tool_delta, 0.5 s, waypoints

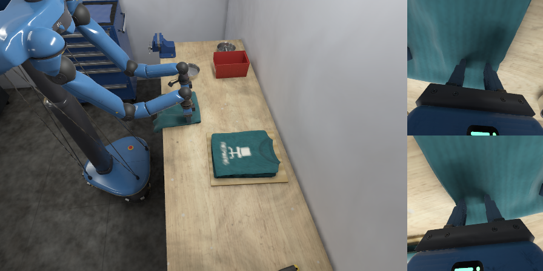R -63 1088 917, 6 99 9, -12 -8 99, 43. L -85 1086 1091, 8 99 -7, -13 8 99, 42. Base. Camera 1991, 2 81 58, 100 -3 0

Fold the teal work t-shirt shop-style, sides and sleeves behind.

R479500505500500500500 L477500505500500500500 B500500500
